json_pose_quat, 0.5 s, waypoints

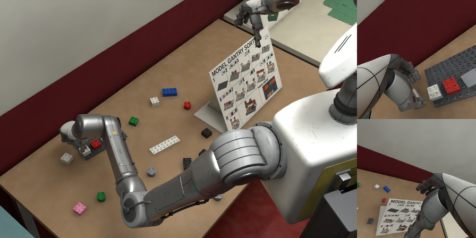R 559 -54 501, 0 0 -100, 100 0 0, 104, tips 9 -10 133, 25 112 135, 7 113 135, -11 113 131. L 636 531 70, 1 -1 -100, -88 -48 -1, 45, tips 14 -20 134, 26 -81 136, 7 -81 135, -11 -44 70. Base. Camera -386 624 1306, 61 -30 -74, -37 -93 7
{"right": {"position": [0.559, -0.054, 0.501], "rotation": [0.000, -0.707, -0.707, 0.001], "gripper": 0.104, "thumb": [0.009, -0.010, 0.133], "index": [0.025, 0.112, 0.135], "middle": [0.007, 0.113, 0.135], "ring": [-0.011, 0.113, 0.131]}, "left": {"position": [0.636, 0.531, 0.070], "rotation": [0.000, 0.861, -0.508, 0.009], "gripper": 0.045, "thumb": [0.014, -0.020, 0.134], "index": [0.026, -0.081, 0.136], "middle": [0.007, -0.081, 0.135], "ring": [-0.011, -0.044, 0.070]}, "base": [0.000, 0.000, 0.000]}

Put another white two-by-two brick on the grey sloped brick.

{"right": {"position": [0.560, -0.054, 0.500]}, "left": {"position": [0.628, 0.577, 0.062], "rotation": [-0.001, 0.912, -0.410, 0.001], "thumb": [0.013, -0.020, 0.134], "ring": [-0.011, -0.044, 0.071]}}
